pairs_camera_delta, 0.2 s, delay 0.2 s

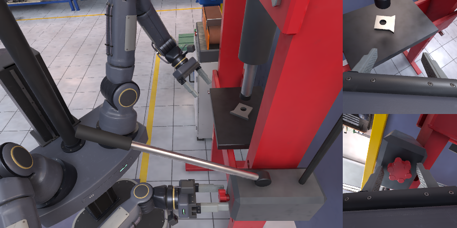R 142 234 647, 100 -4 -7, 6 -32 95, 66. L 124 -108 939, 66 75 9, -59 59 -54, 90. Camera 691, -7 -71 -70

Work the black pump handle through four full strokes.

R: position x=-41 y=-9 z=-26 rotation rx=-4.7 ry=-7.2 rz=-3.1 | L: position x=+0 y=+0 z=+0
